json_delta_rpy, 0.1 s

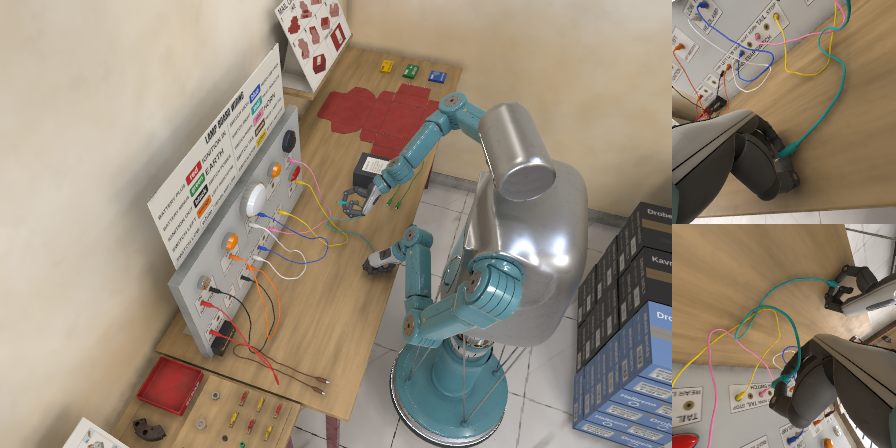R 520 -138 159, 97 15 -18, -24 67 -71, 1, tips 18 35 106, 18 56 108, 7 45 63. L 351 -25 -7, 0 0 -100, -92 -38 0, 2, tips 18 -35 104, 19 -60 105, 6 -43 71. Base. Camera 200 877 1329, 20 -61 -77, -95 -32 0

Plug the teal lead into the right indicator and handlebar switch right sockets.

{"right": {"grip": 0.00}, "left": {"position": {"x": 0.7, "y": -0.2, "z": 9.7}, "rotation": {"roll": 0.0, "pitch": 0.0, "yaw": -0.2}, "grip": 0.00, "index": {"index_x": -0.2, "index_y": 1.0, "index_z": 0.4}, "middle": {"middle_x": 0.0, "middle_y": 0.0, "middle_z": -1.0}}}
